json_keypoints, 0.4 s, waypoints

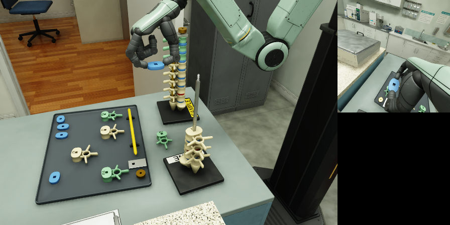R 597 17 362, 2 34 -94, 100 -2 1, 22, tips 22 27 129, 23 84 130, 8 53 79, -13 51 70. Base. Camera 766 610 686, -26 -75 -60, -95 32 0
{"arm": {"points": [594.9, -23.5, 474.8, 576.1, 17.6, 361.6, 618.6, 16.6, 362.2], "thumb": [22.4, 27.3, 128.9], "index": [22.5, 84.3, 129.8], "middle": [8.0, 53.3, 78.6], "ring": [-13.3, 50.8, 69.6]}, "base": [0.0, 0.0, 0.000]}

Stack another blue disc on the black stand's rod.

{"arm": {"points": [503.6, 3.8, 479.9, 488.5, 44.3, 367.1, 515.7, 45.4, 367.2], "thumb": [22.5, 31.0, 127.9], "index": [23.4, 81.0, 128.6], "middle": [8.0, 53.4, 78.9], "ring": [-13.3, 50.9, 70.1]}}
